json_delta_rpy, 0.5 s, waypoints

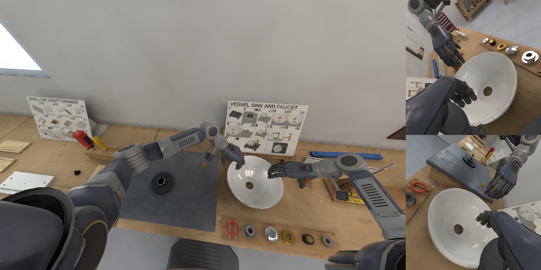R 399 -334 929, 1 6 -100, 21 98 6, 96, tips 17 -22 117, 21 116 118, 4 117 119, -12 117 115, -28 113 96. L 448 -88 935, -1 -4 -100, 16 99 -5, 47, tips 14 -16 124, 21 -77 125, 4 -78 125, -12 -78 122, -27 -80 109. Base. Camera 111 7 1540, 65 8 -76, 13 -99 0

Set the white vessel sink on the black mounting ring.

{"right": {"position": {"x": -1.5, "y": -12.1, "z": -0.3}, "rotation": {"roll": -0.3, "pitch": 0.2, "yaw": 0.0}, "thumb": {"thumb_x": -0.2, "thumb_y": -0.6, "thumb_z": 0.2}, "index": {"index_x": 0.0, "index_y": -0.2, "index_z": 0.1}, "middle": {"middle_x": 0.0, "middle_y": 0.2, "middle_z": -0.1}, "ring": {"ring_x": -0.2, "ring_y": 0.3, "ring_z": -0.2}, "little": {"little_x": -0.4, "little_y": 1.6, "little_z": -1.0}}, "left": {"position": {"x": 0.0, "y": -7.9, "z": -5.8}, "rotation": {"roll": -0.3, "pitch": -0.2, "yaw": -1.9}, "thumb": {"thumb_x": 0.1, "thumb_y": 0.3, "thumb_z": 0.0}, "index": {"index_x": 0.0, "index_y": -0.4, "index_z": -0.3}, "middle": {"middle_x": 0.0, "middle_y": -0.2, "middle_z": 0.0}, "ring": {"ring_x": 0.0, "ring_y": 0.2, "ring_z": 0.0}, "little": {"little_x": 0.0, "little_y": 0.1, "little_z": 0.0}}, "base": {"forward": -0.1, "left": -0.2, "turn_left": 0.0}}
